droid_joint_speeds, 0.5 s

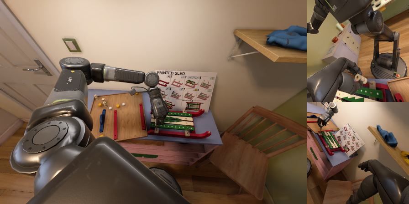R joints 73 59 -30 78 95 -103 -36, 471 -400 409, 0 0 -100, 57 82 0, 96, tips 15 -12 123, 21 106 124, 4 106 125, -13 107 122, -28 104 102. L joints 84 61 -99 113 122 -68 -81, 307 192 172, -3 -2 -100, 52 86 -4, 13, tips 14 -32 124, 24 -61 125, 6 -60 125, -10 -43 56, -22 -42 51. Torso joints 369. Base. Head 34 49. Camera 58 43 659, 54 37 -75, 57 -82 0

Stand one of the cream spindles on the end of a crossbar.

[0.00, 0.00, 0.00, 0.00, 0.00, 0.00, 0.00, 0.00, 0.000, 0.000, 0.000, 0.000, 0.000, 0.000, 0.000, 0.000, 0.000, 0.000, 0.000, 0.000, 0.000, 0.000, 0.000, -0.02, -0.01, -0.01, -0.01, -0.01, 0.01, -0.01, 1.00, 0.000, 0.000, 0.000, 0.000, 0.000, 0.000, 0.000, 0.000, 0.000, 0.000, 0.000, 0.000, 0.000, 0.000, 0.000, 0.000, 0.000, 0.000, 0.000, 0.00, 0.00]
